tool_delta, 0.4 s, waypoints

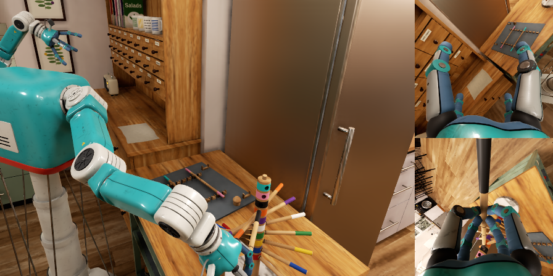R 80 481 404, 55 83 12, -47 19 86, 13, tips 0 -13 122, 14 0 122, 0 13 123, -13 0 123. L -618 173 1353, 83 55 11, 22 -14 -97, 126, tips 0 73 123, 73 0 123, 0 -73 123, -73 0 123. Base. Camera 1628, 1 41 91, 100 -2 0

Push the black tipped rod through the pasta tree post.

R401596539500502499487t500513493i479504487m499474481r524503484 L500500500 B500500500
